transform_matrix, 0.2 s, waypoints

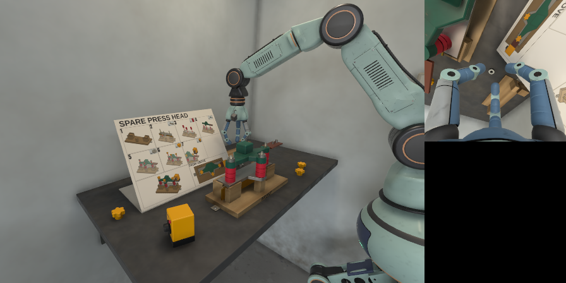R 502 -57 145, -1 0 -100, 96 -29 -1, 42, tips 0 -29 146, 25 14 146, -25 14 146. Base. Camera 210 729 391, 44 -85 -29, -89 -46 1
matrix: 0.286 0.958 -0.011 0.502 0.958 -0.286 -0.002 -0.057 -0.005 -0.010 -1.000 0.145; gripper: 0.042; thumb: 0.000 -0.029 0.146; index: 0.025 0.014 0.146; middle: -0.025 0.014 0.146
base: 0.000 0.000 0.000

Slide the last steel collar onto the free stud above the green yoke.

matrix: 0.393 0.920 -0.012 0.504 0.920 -0.393 -0.001 -0.096 -0.005 -0.010 -1.000 0.112
